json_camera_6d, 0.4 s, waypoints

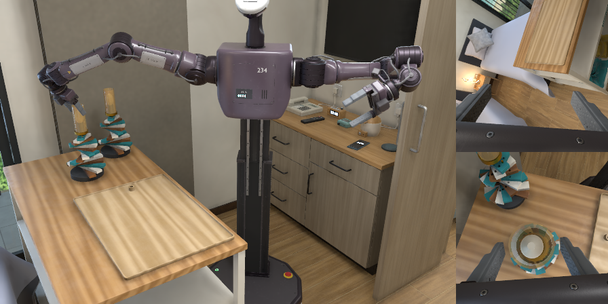R -662 -181 1950, 31 63 72, 80 24 -55, 76. L 396 -125 1437, -86 50 12, 39 49 78, 110. Base. Camera 951, 0 -91 -41
{"right": {"position": [-0.662, -0.181, 1.950], "rotation": [0.520, -0.741, 0.424, 0.796, 0.241, -0.555], "gripper": 0.076}, "left": {"position": [0.396, -0.125, 1.437], "rotation": [-0.332, -0.714, 0.616, 0.395, 0.488, 0.779], "gripper": 0.110}, "base": [0.000, 0.000, 0.000]}

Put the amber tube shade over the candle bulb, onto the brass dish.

{"right": {"position": [-0.682, -0.210, 1.909], "rotation": [0.520, -0.741, 0.425, 0.796, 0.241, -0.555], "gripper": 0.076}, "left": {"position": [0.396, -0.125, 1.438], "rotation": [-0.332, -0.715, 0.615, 0.395, 0.487, 0.779], "gripper": 0.110}, "base": [0.000, 0.000, 0.000]}
